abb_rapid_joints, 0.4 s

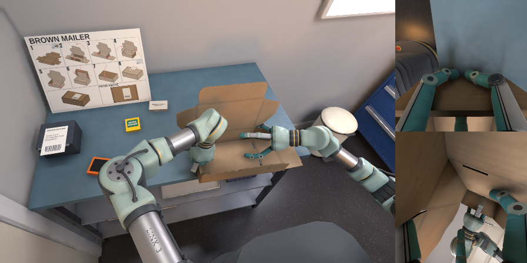R joints 40 37 -44 101 -105 48 46, 563 -53 866, 39 86 -34, -90 43 5, 119, tips 0 -68 147, 58 34 147, -59 34 147. L joints 85 27 -94 92 -134 110 59, 524 148 813, 1 13 -99, 88 47 8, 13, tips 0 17 145, 14 -6 145, -10 -6 141. Torso joints 286. Base. Camera 157 259 1544, 57 -16 -81, -22 -97 4
T_ROB_R: MoveAbsJ [40.3,37.2,-43.8,100.9,-105.4,48.4,45.9], vmax, fine, tool0;
T_ROB_R: g_MoveTo 119.1;
T_ROB_R: Set_thumb [0.0,-68.0,146.7];
T_ROB_R: Set_index [57.6,33.8,146.9];
T_ROB_R: Set_middle [-58.9,33.8,147.0];
T_ROB_L: MoveAbsJ [85.2,27.2,-94.2,92.4,-134.1,110.1,58.7], vmax, fine, tool0;
T_ROB_L: g_MoveTo 13.0;
T_ROB_L: Set_thumb [0.0,16.9,145.5];
T_ROB_L: Set_index [13.6,-5.8,145.5];
T_ROB_L: Set_middle [-10.2,-5.9,141.5];
Set_torso [286.0];
Set_base [0.0,0.0,0.0];

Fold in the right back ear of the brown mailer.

T_ROB_R: MoveAbsJ [40.3,37.0,-43.9,100.5,-105.2,48.4,45.4], vmax, fine, tool0;
T_ROB_R: g_MoveTo 124.6;
T_ROB_R: Set_thumb [0.0,-68.5,146.4];
T_ROB_R: Set_index [65.7,35.7,144.7];
T_ROB_R: Set_middle [-59.3,33.9,146.9];
T_ROB_L: MoveAbsJ [84.8,24.1,-97.9,89.8,-136.3,111.3,58.9], vmax, fine, tool0;
T_ROB_L: g_MoveTo 2.5;
T_ROB_L: Set_thumb [0.0,-3.9,134.0];
T_ROB_L: Set_index [-13.0,7.7,127.5];
T_ROB_L: Set_middle [8.2,4.3,130.5];
Set_base [0.1,0.1,0.0];
